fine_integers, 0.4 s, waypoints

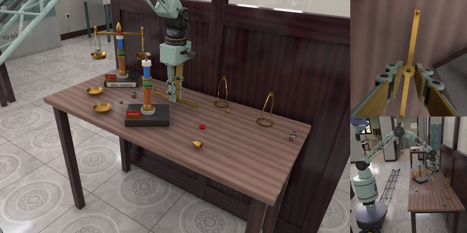R 937 -165 815, 1 0 -100, -98 18 -1, 27. Base. Camera -105 -638 1365, 79 35 -50, 42 -91 2
93712,-16537,81469,-20082,24054,-80,2699,0,0,0

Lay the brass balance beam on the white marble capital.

87505,-14565,96994,-23570,20890,216,2146,-6,-9,-2
